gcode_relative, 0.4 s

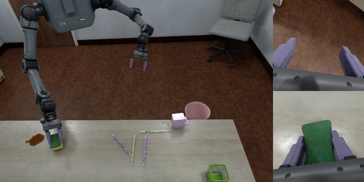R 699 -304 765, 74 -7 -67, -10 -100 0, 54. L 349 350 843, 44 -43 -79, -27 -90 34, 94. Base. Camera 1491 -12 1768, -69 20 -70, 35 94 -7

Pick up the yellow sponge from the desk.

T1 G91 G1 X-39.9 Y-26.6 Z18.2 A0.0 B0.0 C-6.5 S53.0
